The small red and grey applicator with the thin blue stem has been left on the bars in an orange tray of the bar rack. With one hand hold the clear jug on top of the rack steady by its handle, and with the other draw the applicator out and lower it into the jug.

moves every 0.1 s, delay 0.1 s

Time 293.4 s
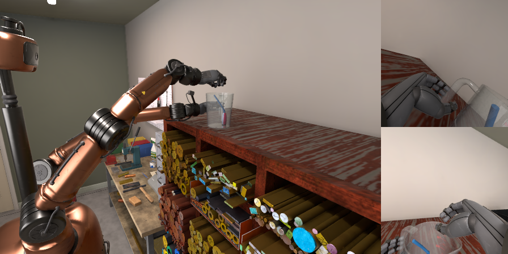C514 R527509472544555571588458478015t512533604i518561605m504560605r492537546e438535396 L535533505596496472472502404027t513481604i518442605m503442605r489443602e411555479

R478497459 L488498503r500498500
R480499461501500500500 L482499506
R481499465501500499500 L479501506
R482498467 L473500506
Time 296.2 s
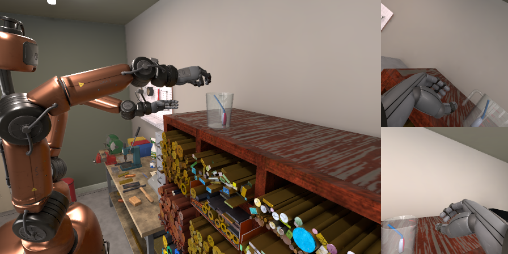C514 R509506437547550573586455476015t512533604i518561605m504560605r492537546e405522369 L480532505596495472472502404026t513480604i518441605m503441605r489441602e354523489

hold
hold
hold
hold
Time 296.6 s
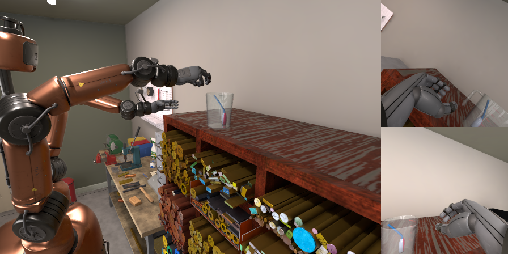C514 R509506437547550573586455476015t512533604i518561605m504560605r492537546e405522369 L480532505596495472472502404026t513480604i518441605m503441605r489441602e354523489

done
